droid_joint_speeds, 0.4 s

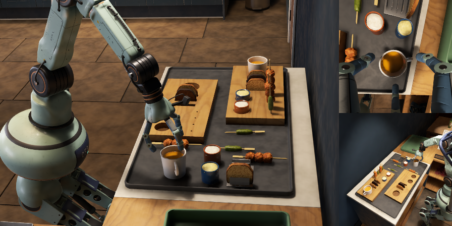R joints 31 11 111 17 33 67, 428 -245 926, 29 -10 -95, -34 -94 0, 102, tips 0 -59 146, 51 29 147, -51 30 147. Torso joints 179. Base. Camera 717 -1623 1837, -18 85 -50, 98 16 -7

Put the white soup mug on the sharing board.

[-0.02, 0.03, 0.02, -0.01, -0.07, 0.02, 0.28, 0.000, 0.000, 0.000, 0.000, 0.000, 0.000, 0.000, 0.000, 0.000, 0.000, 0.000, 0.000, 0.000]
